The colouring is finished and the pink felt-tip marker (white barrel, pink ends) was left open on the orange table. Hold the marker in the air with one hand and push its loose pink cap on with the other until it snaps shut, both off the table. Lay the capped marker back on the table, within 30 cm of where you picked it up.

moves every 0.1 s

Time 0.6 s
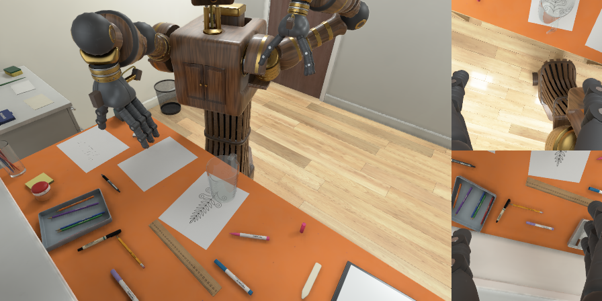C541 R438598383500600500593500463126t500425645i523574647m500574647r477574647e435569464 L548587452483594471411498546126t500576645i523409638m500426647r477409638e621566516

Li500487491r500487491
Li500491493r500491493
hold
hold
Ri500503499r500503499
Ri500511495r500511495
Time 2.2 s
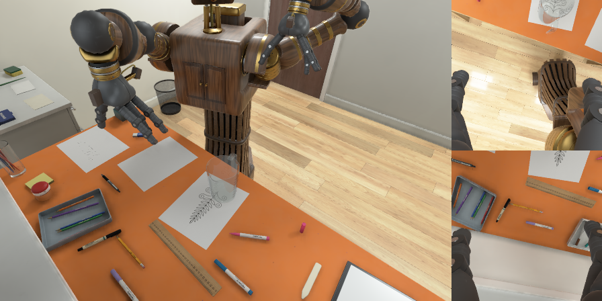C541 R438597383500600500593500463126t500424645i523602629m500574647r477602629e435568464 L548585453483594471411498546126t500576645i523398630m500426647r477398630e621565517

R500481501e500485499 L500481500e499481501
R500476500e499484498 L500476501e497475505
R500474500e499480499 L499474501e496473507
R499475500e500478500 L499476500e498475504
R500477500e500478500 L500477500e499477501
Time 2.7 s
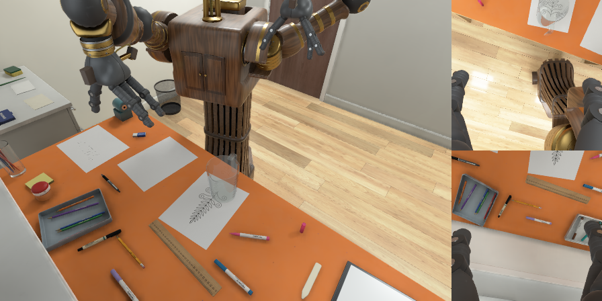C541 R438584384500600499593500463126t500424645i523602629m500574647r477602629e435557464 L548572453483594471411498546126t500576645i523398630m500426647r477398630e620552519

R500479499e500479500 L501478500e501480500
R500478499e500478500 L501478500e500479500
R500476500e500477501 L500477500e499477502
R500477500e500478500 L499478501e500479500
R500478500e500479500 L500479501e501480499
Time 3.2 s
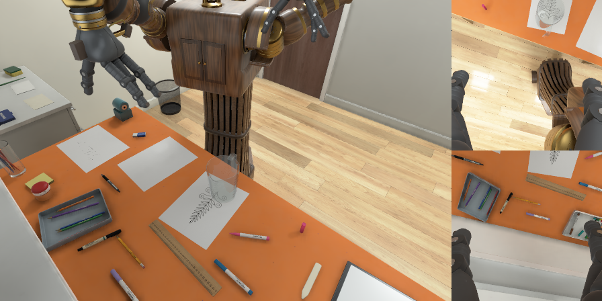C541 R438572384500600499593500463126t500424645i523602629m500574647r477602629e435545464 L548560453483594471411498546126t500576645i523398630m500426647r477398630e620539519

R500478500e500479500 L500478500e500479500
R501477499e500478500 L500477500e499478501
R500478499e500479500 L500478500e500479500
R500481500e500480499 L500481500e504483495
R500487500e501478502 L500487501e506490491
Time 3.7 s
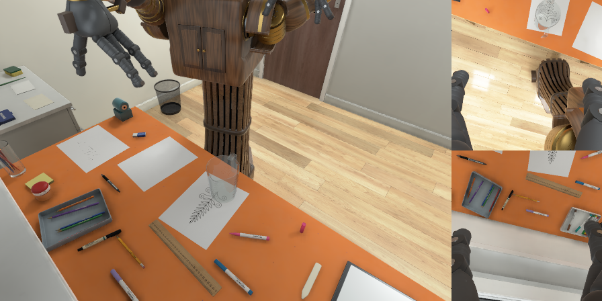C541 R438560384500600500593500463126t500424645i523602629m500574647r477602629e435533464 L548548453483594471411498546126t500576645i523398630m500426647r477398630e620527518

R500494500e501486502 L500494500e504496494
Re500496501
hold
hold
hold
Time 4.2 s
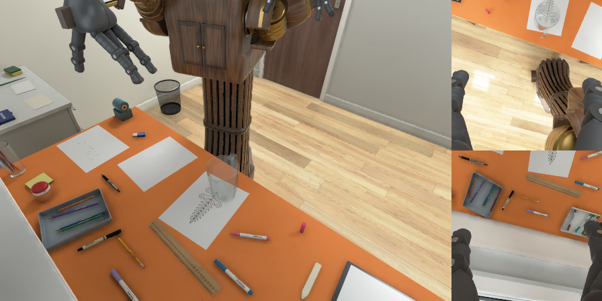C541 R438559384500600500593500463126t500424645i523602629m500574647r477602629e435529464 L548547452483594471411498546126t500576645i523398630m500426647r477398630e621526517

hold
hold
R501499500 L499500498500500501500
L496500496
L494501493500501502500
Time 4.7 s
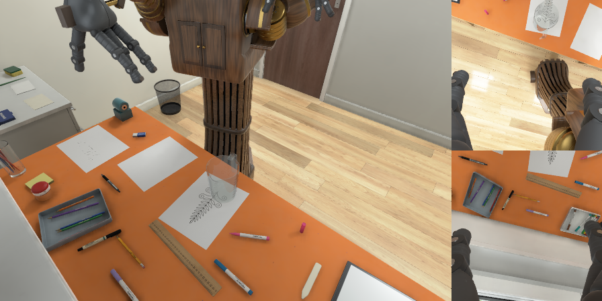C541 R438558384500600500593500463126t500424645i523602629m500574647r477602629e435529464 L547547451482594471411497546126t500576645i523398630m500426647r477398630e621525516

L491502490500501504500
L489502486500501505500
L487503483500501506500
L484504482500501508500
L481505480500501509500
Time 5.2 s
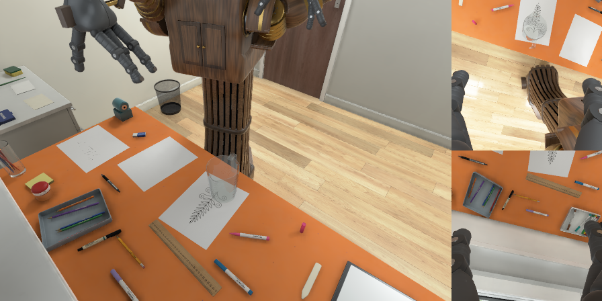C541 R438558384500600500593500463126t500424645i523602629m500574647r477602629e435530464 L540549444471592472413488548126t500576645i523398630m500426647r477398630e622526507

L479506478501501509500
L478508476501501510500
L476509475501501512500
L475510474502500514500
L474511473502499515500
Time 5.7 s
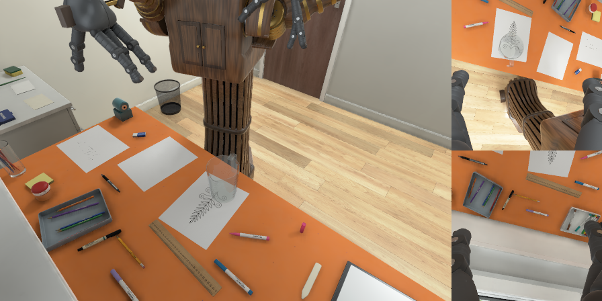C541 R438558384500600500593500463126t500424645i523602629m500574647r477602629e435530464 L527553430452584475419468549126t500576645i523398630m500426647r477398630e622528492

L473512472503498515500
L473513472504498516500
L473515473504497517500
L474517472504496517500
L477518471505494518500
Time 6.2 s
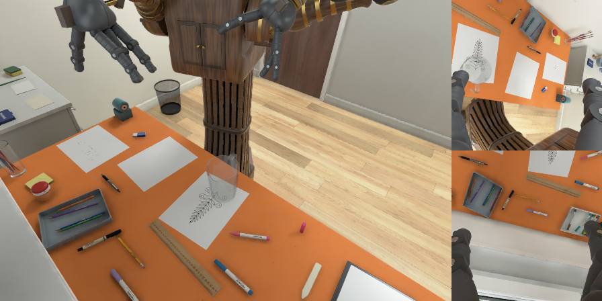C541 R438558384500600500593500463126t500424645i523602629m500574647r477602629e435530464 L512562414429567479431441542126t500576645i523398630m500426647r477398630e622537475

L479519472506493518500
L481521473506493518500
L484522473506491518500
L487524473507490518500
L491526474507490518500e500534489
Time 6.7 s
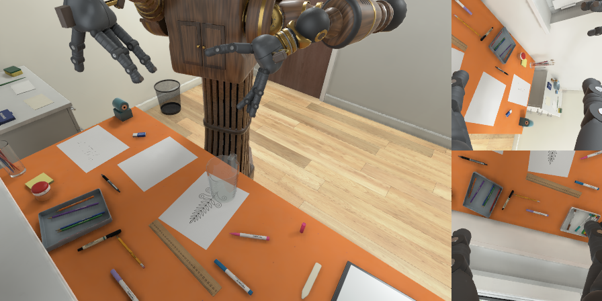C541 R438558384500600500593500463126t500424645i523602629m500574647r477602629e435530464 L502574398413543474452416523126t500576645i523398630m500426647r477398630e622553464

L496528476507488517500e500540492
Re500500500 L500530477507487517500e500536497
L504531479507487516500e500532501
L507532482507487515500e500530505
Re500500500 L511533485507486514500e501528507
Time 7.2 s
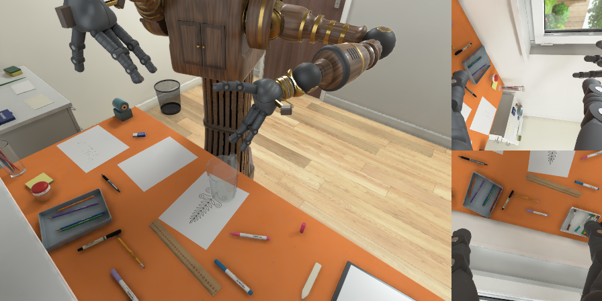C541 R438558384500600500593500463126t500424645i523602629m500574647r477602629e435530464 L503590386412518457479402502126t500576645i523398630m500426647r477398630e622575463

L514534487507486512500e501526510
L517534489507486511500
L519533492506486511500
L521532495505486510500
L522531498505487508500
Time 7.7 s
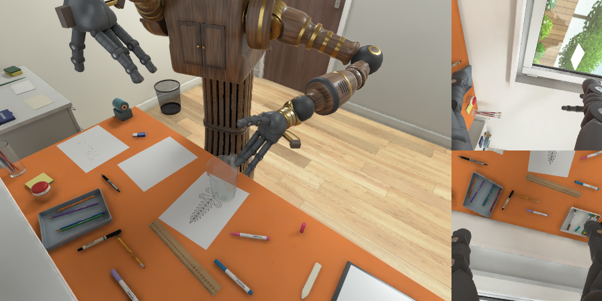C541 R438558384500600500593500463126t500424645i523602629m500574647r477602629e435530464 L513609379423506436503401488126t500576645i523398630m500426647r477398630e622591471

L522529500504488507500
L522527501504489507500
L521525503504489506500
L519522504503490504500
L517519504502492503500
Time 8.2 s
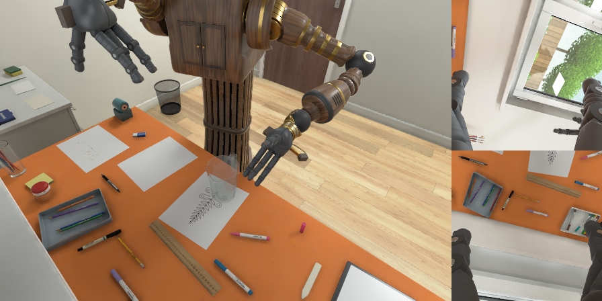C541 R438558384500600500593500463126t500424645i523602629m500574647r477602629e435530464 L525624380438502421518403483126t500576645i523398630m500426647r477398630e623598480

L515516504502493503500
L513513505502494503500
L510510504501495502500
L507507503500497501500
L504503502500498501500
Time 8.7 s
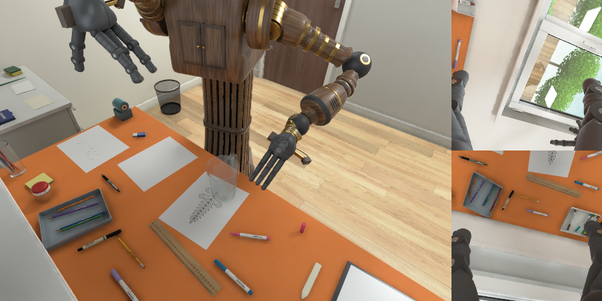C541 R438558384500600500593500463126t500424645i523602629m500574647r477602629e435530464 L531631382447501416524405483126t500576645i523398630m500426647r477398630e623601485

hold
L500500500
hold
hold
R499504498500502498500t500504500m500496500 L502501500502499501500t500496500m500504500
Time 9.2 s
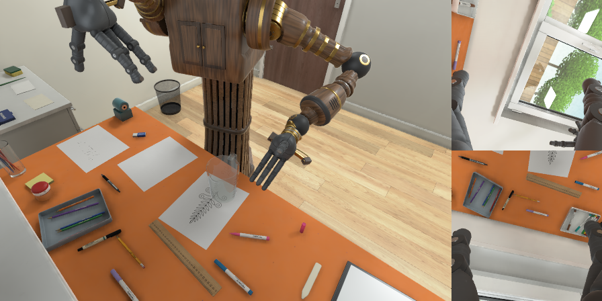C541 R438558384500600500593500463126t500424645i523602629m500574647r477602629e435530464 L532631382447501415525405483126t500576645i523398630m500426647r477398630e623601485

R499510495500504497500t500512500m500488500 L504504500504496503500t500488500m500512500
R498519491500506494500 L507507499507493505500m500512500
R498527488500508491500t500510499m500490499e489528490 L511510498510491507500t500490499m500511499
R497532486499510489500t500508499m500490499 L513512498511490509500t500492499m500511499
R496534486499512489500t500507500m500489500 L513512498511489509500t500493500m500512500
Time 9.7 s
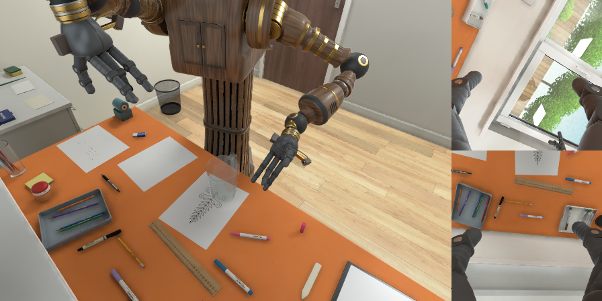C541 R437570378513599498586487451102t500438645i523602629m500558647r477602629e430544459 L537636381459509409538412474101t500562645i523398630m500443646r477398630e622603488

R496534487500512489500t500506500m500488500 L513512498511488509500t500494500m500513500
R497533489500512488500t500506500m500487498 L513512498511488509500t500494500m500513496
R497532490499512488500t500507500m500488494 L513512498511488509500t500493500m500512492
R496532491499511489500t500508499m500487487 L513512497511488509500t500492500m500514485
R496531492500511489500t500509499m500488486 L512513497511488509500t500491500m500512488
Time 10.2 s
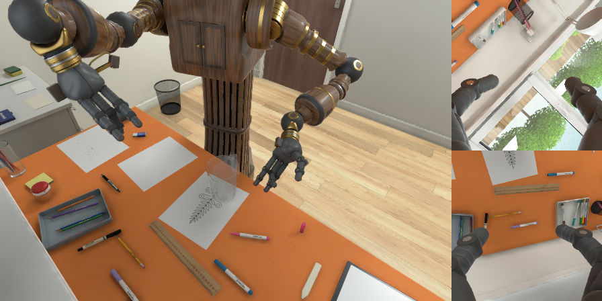C541 R436589372534594492568470433073t500447645i523602629m500538640r477602629e424563457 L545643380477523406560427467072t500553645i523398630m500464638r477398630e620609490

R496531493500512489500t500509497m500489490 L512514497512488509500t500490496m500511492
R496530495499512489500t500510494m500490496 L512513497512488508500t500490493m500510498
R496530496499512488500t500510491m500491499 L512514497512488508500t500490490m500506499
R497530497499512488500t500512487m500495500 L510515497512488509500t500488487m500505500
R497529498500512489500t500511489m500497500 L510515497512488509500t500489490
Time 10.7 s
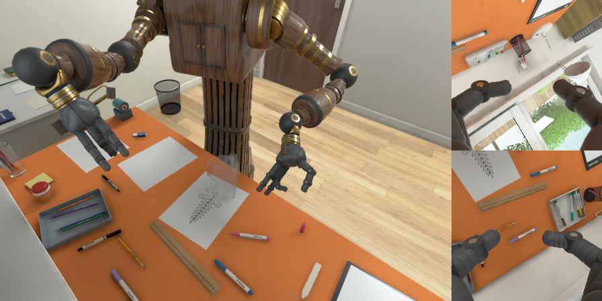C541 R434606368551584482543457420042t500463636i523602629m500523631r477602629e419584459 L551652378493542410578446469042t500537636i523398630m500477631r477398630e616615490

R497529500500512489500t500509493 L510515496512488508500t500491493
R497528501499512489500t500507497m500499500 L510515496512488508500t500493497
R497527502499512489500t500506500 L509516497512489508500t500494500
R498526502499512489500 L509516496512489508500t500495500m500501499
R499525503499512489500t500506499i500499501m500496498r500499501 L509516495512488508500t500495499i500501501m500504498r500501501
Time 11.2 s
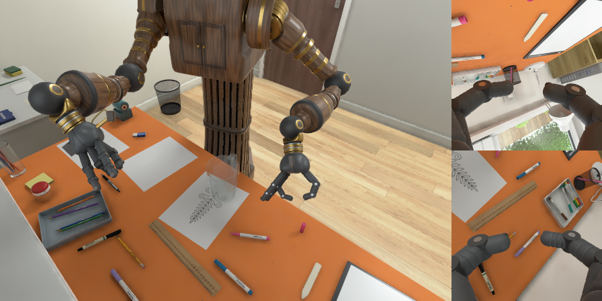C541 R433621368562572468513450414030t500474629i523602629m500522631r477602629e417605467 L557662376503562421591466478029t500526629i523398630m500479631r477398630e611621487

R498525504498512489500t500503500i500501500m500499500r500501500 L509516495512488508500t500498500i500500499m500499500r500500499
R498524505498512489500t500502499i500499501m500495498r500499501 L508517496512488508500t500499499i500501500m500503499r500501500
R499523505499512488500t500500501i500501500m500502501r500501500 L508516496512488507500t500500501i500499499m500498501r500499499
R499521505499512488500 L508516496513489507500
R499520506499512489500m500503501 L508516495513489508500i500497498r500497498
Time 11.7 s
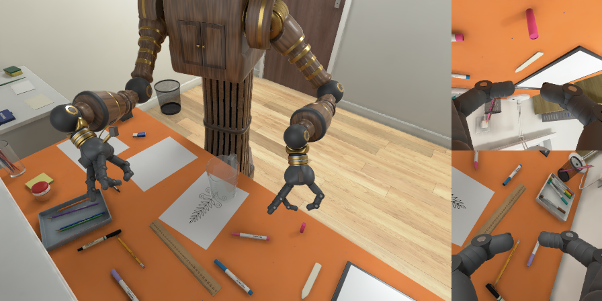C541 R432634370566557451481449416025t500477629i523603629m500520630r477603629e418623478 L562671374509579440599484494026t500524629i523401632m500479630r477401632e603627480

R499520506499512489500 L507516495512488508500i500496496r500496496
R498519506499512489500 L507515496512488507500i500498498r500498498
R497517506498511490500 L507514497512489507500
R498515506498510491500 L506513497511489507500
R499511504499507493500 L505510498508492505500
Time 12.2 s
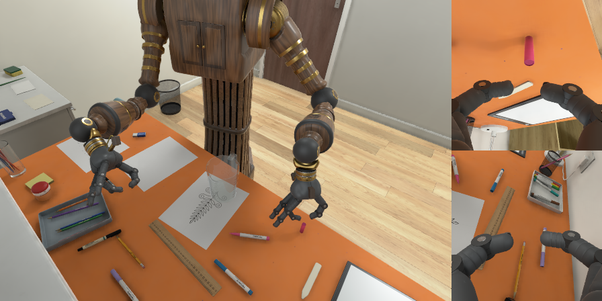C541 R431644373563542435454453424027t500477630i523603629m500522631r477603629e421636491 L565680372507592462599498514027t500524629i523398629m500479631r477398629e596631472

R500507502500504496500 L503506499505495503500
R500503501 L501503500
hold
hold
hold
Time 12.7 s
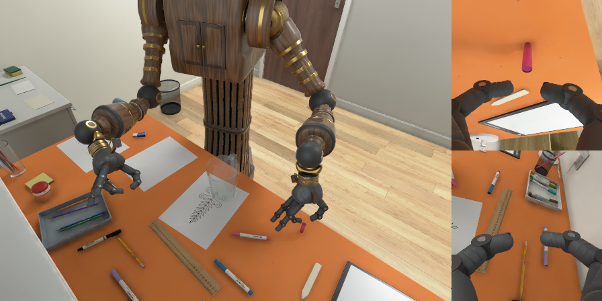C541 R431646374562540433450455426027t500477630i523603629m500522631r477603629e422637493 L566682372506594466598500518027t500524629i523398629m500479631r477398629e595631471

L500504501t500499500m500501500
L499509501t500497499i500502502m500504499r500502502
L499515501501500500500t500499500i500499500m500501500r500499500
L499517501
L499514501
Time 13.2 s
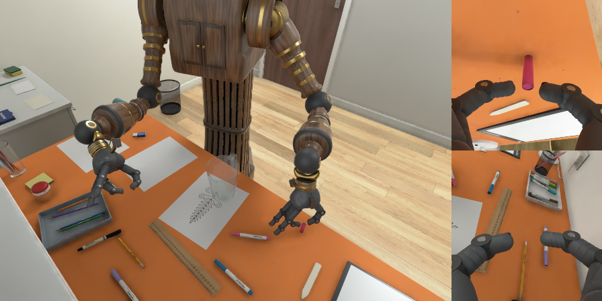C541 R431646374562540433450455426027t500477630i523603629m500522631r477603629e422637493 L566689372506594467598500518024t500522629i523398630m500480630r477398630e592634472

L500510501
hold
hold
Lt500496500m500504500
Lm500505500
Lt500496500
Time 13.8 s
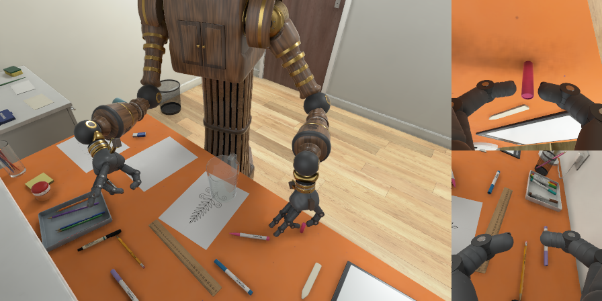C541 R431646374562540433450455426027t500477630i523603629m500522631r477603629e422637493 L566691372507594467598500518020t500520629i523398630m500483630r477398630e591635472

Lt500496500m500505500
Lm500505500
Lt500496499m500505500
Lt500496499m500505500
Lt500500499m500501500
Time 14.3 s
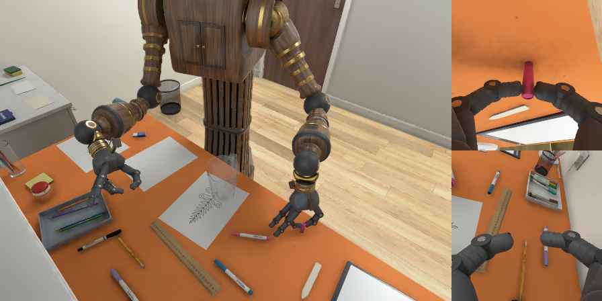C541 R431646374563540433450455426027t500477630i523603629m500522631r477603629e422637493 L566691372507594467598500518010t500516629i523398630m500488631r477398630e591635472

Lt500498498i500501500m500505497r500501500
Lt500495496i500504503m500510493r500504503
Lt500492495i500506505m500513491r500506505
Li500506505m500512493r500506505
Lt500492496i500504503m500513493r500504503
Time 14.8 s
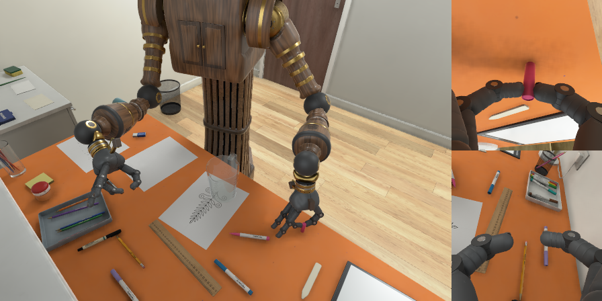C541 R431646374563540433450455426027t500477630i523603629m500522631r477603629e422637493 L566691372507594467598500518008t500515628i523407637m500490629r477407637e591635472

Li500503502r500503502
Li500503502r500503502
Li500502502r500502502
R500501500 L500495500i500503502r500503502
R501501499 L499490500i500502501r500502501
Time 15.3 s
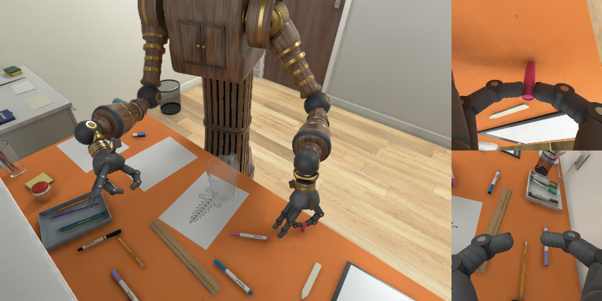C541 R431646374563540433450455426027t500477630i523603629m500522631r477603629e422637493 L566690372507594467598499518008t500515628i523412641m500490630r477412641e591635472

R502502498 L495482498500497501500
R503503497 L489477496501494502500
R504504496 L481475492503490504500
R504505496 L475475490504486506500
R505507495 L472477489505484506500
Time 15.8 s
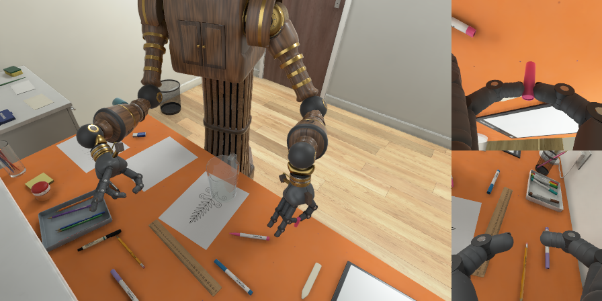C541 R433649372563540433450455426027t500477630i523603629m500522631r477603629e423637491 L556677368505596472593505536008t500515628i523416643m500490630r477416643e585635465

R506508494 L470480490505483506500
R507509493 L469483491505483507500
R508510492 L470485491505483507500
R508511491500501500500 L469487491504484506500
R508510491 L467489491504484506500
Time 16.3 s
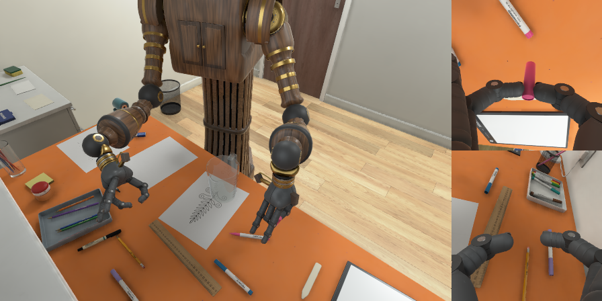C541 R437654367562540433449455426027t500477630i523603629m500522631r477603629e425635489 L539669363500598482576511564008t500515628i523417643m500490630r477417643e566636453

R508510492 L466490492505484507500
R508509493501500500500 L465491492505484507500
R508508493t500500499 L463493492505483506500
R507507493 L461494493505483506500
R507507493500501500500 L459495493505484506500
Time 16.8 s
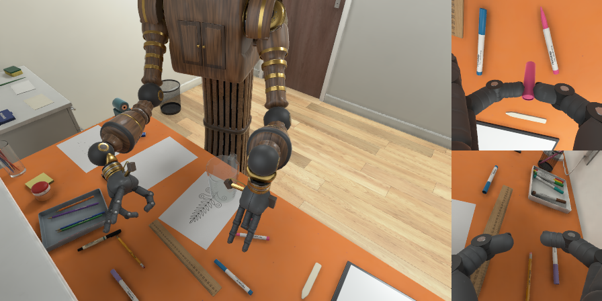C541 R441659363562541433449456426027t500477629i523603629m500522631r477603629e426631485 L518665359492599491549511586008t500515628i523417643m500490630r477417643e547633443

R507506493 L458495494506484506500
R506505494 L456496494506484506500
R505504494 L454497495505483506500
R505504495 L452497496505483505500
R505502495 L450497497506484505500
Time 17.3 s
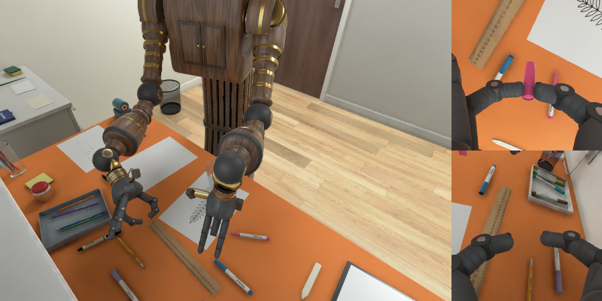C541 R444662359562541433449456426027t500477629i523603629m500522631r477603629e427628482 L492663356484599499518504598008t500515628i523417643m500490630r477417643e529626437

R505502496 L449497498506484505500
R504502496 L449498499506483505500
R504502496 L448498501505483504500
R504501496 L448498502505483504500
R503501497 L451498503505484505500
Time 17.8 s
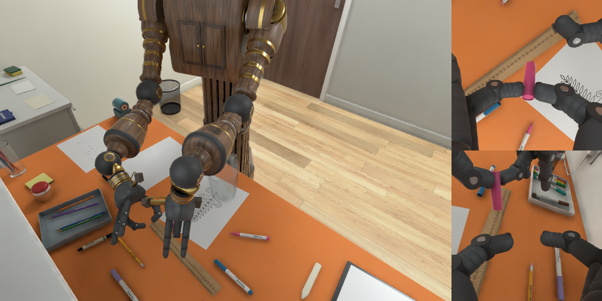C541 R447663357562541433449456426027t500477629i523603629m500522631r477603629e427626479 L462662356475597504486493599008t500515628i523417643m500490630r477417643e512615433

R502501498 L456498503505485504500
R502501498 L467498503503489503500
R502500498 L479498502502493502500
L491499501
R501501500 L498498500500499501500
